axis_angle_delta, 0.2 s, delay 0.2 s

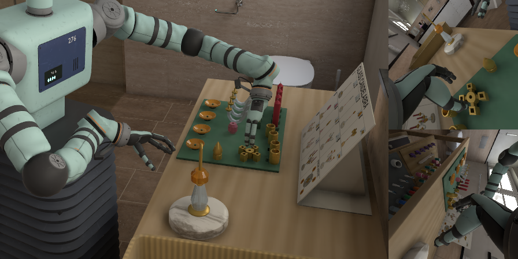R 374 47 83, 81 1 -58, 3 100 7, 79, tips 13 -7 104, 18 84 106, 3 86 105. L 547 278 83, 0 0 -100, -25 97 0, 56, tips 13 -5 105, 20 -74 105, 5 -73 106. Base. Camera 973 -974 818, -39 79 -48, 89 45 2

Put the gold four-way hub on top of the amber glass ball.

right position: 0.0 0.0 0.0; rotation: 0.97 -0.15 -0.17 0.1; gripper: 7.9; thumb: 0.0 -0.1 0.0; index: 0.0 0.2 0.0; middle: 0.0 0.0 0.0
left position: -0.2 0.5 -1.2; rotation: 0.00 0.02 1.00 12.2; gripper: 5.6; thumb: 0.0 0.0 0.1; index: 0.0 0.0 0.0; middle: 0.0 0.0 0.0
base: 0.0 0.0 0.0
